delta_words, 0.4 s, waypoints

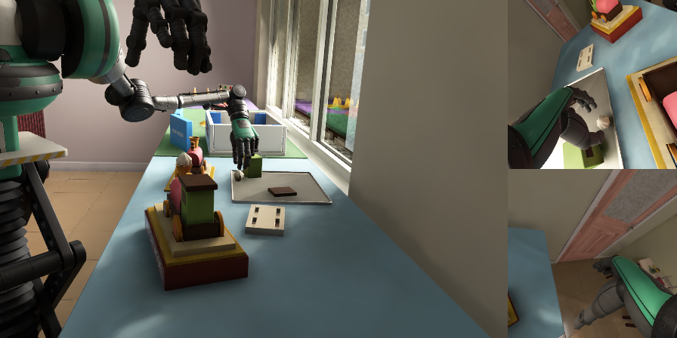R -101 4 460, 0 100 0, 78 0 -62, 96, tips 15 -12 123, 21 106 124, 4 106 125, -13 107 122, -28 104 102. L -32 315 1198, 0 100 0, -36 0 93, 45, tips 15 -17 124, 24 -77 126, 6 -77 126, -10 -40 66, -22 -39 60. Base. Camera 1198, 1 27 96, 100 -5 0

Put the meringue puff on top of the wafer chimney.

R right 0 L right 1 down 35 near 1 tipaway 0 open 1t500500500i500500500m500500500r500500500l500500499 B500500500
